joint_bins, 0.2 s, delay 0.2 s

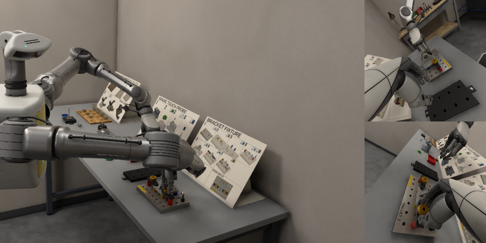R joints 87 30 -103 76 -46 34 123, 590 91 77, 0 -1 -100, -4 100 -1, 26, tips 15 28 134, 26 70 137, 7 70 136, -11 47 60. L joints 85 90 -98 114 127 -40 -50, 549 366 153, 0 0 -100, -36 93 0, 36, tips 14 -25 134, 26 -76 135, 7 -77 135, -11 -43 71. Torso joints 770. Base. Camera 275 -1263 815, 24 92 -31, 97 -23 7

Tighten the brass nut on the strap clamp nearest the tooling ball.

131 98 127 74 133 199 48 79 129 129 128 128 129 128 128 128 128 128 128 128 128 128 128 128 128 128 128 87 128 128 128 128 128 128 128 128 128 128 128 128 128 128 128 128
